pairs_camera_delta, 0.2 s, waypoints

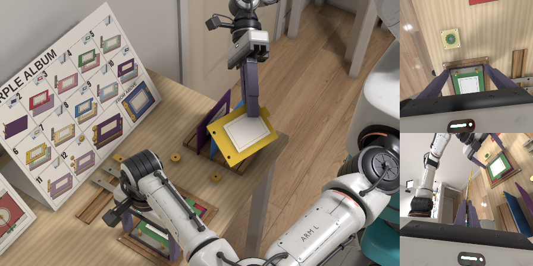R 112 -44 1192, 4 98 -21, -32 21 92, 5. L -106 231 1187, -1 63 77, -84 -43 35, 114. Base. Camera 1915, 0 -63 -77

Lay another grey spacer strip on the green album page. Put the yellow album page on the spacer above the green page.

R: position x=-4 y=+0 z=-1 rotation rx=-2.0 ry=+1.5 rz=-0.6 grip=-5 | L: position x=+3 y=-9 z=-7 | base forward=+0 left=+0 turn_left=+0.0
